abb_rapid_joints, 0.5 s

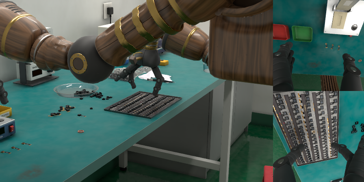R joints 18 20 94 20 -105 5, 562 -365 56, 12 -1 -99, 99 -6 12, 70, tips 0 -47 145, 23 103 129, 0 41 144, -23 103 129. L joints 50 0 59 0 -109 90, 699 236 137, 0 0 -100, 0 -100 0, 126, tips 0 76 145, 23 -74 147, 0 -74 147, -23 -74 147. Torso joints 733. Camera -157 994 485, 46 -84 -28, -88 -48 0
T_ROB_R: MoveAbsJ [18.2,20.3,94.2,20.3,-105.0,4.7], vmax, fine, tool0;
T_ROB_R: g_MoveTo 70.0;
T_ROB_R: Set_thumb [0.0,-46.6,144.7];
T_ROB_R: Set_index [23.0,102.9,128.9];
T_ROB_R: Set_middle [0.0,41.1,143.9];
T_ROB_R: Set_ring [-23.0,102.9,128.9];
T_ROB_L: MoveAbsJ [50.2,0.0,58.6,0.0,-108.8,90.0], vmax, fine, tool0;
T_ROB_L: g_MoveTo 126.1;
T_ROB_L: Set_thumb [0.0,75.8,144.9];
T_ROB_L: Set_index [23.0,-74.1,146.5];
T_ROB_L: Set_middle [0.0,-74.1,146.5];
T_ROB_L: Set_ring [-23.0,-74.1,146.5];
Set_torso [733.4];

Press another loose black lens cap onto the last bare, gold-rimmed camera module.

T_ROB_R: MoveAbsJ [26.1,10.0,85.4,7.6,-106.3,20.3], vmax, fine, tool0;
T_ROB_R: g_MoveTo 34.5;
T_ROB_R: Set_thumb [0.0,-30.4,128.9];
T_ROB_R: Set_index [23.0,103.1,129.1];
T_ROB_R: Set_middle [0.0,18.7,130.6];
T_ROB_R: Set_ring [-23.0,103.0,129.2];
T_ROB_L: MoveAbsJ [50.2,0.0,58.5,0.0,-108.7,90.0], vmax, fine, tool0;
